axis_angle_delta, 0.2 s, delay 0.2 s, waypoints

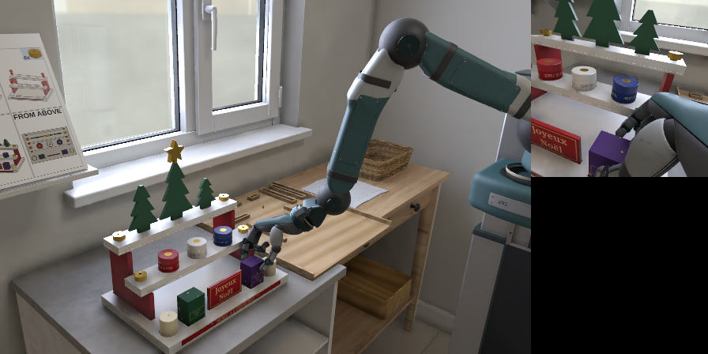R 446 -444 877, 56 -1 -83, 4 -100 4, 28, tips 15 17 124, 15 76 125, 6 43 72. Base. Camera 1121 218 1439, -68 -64 -35, -69 72 3

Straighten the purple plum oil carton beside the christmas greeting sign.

position: -2.4 3.3 5.9; rotation: 0.10 -0.97 0.24 1.0; gripper: 4.7; thumb: 0.0 -1.3 0.0; index: 0.0 1.3 0.0; middle: 0.1 0.0 0.2
base: 0.1 0.0 0.0
